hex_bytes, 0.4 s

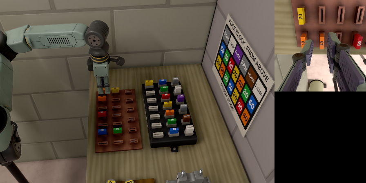R -126 725 710, 0 100 1, 10 1 -100, 24. Base. Camera 823, 0 73 69, 100 -1 0

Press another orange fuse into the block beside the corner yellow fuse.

78180E8CC800800800CCB800800800
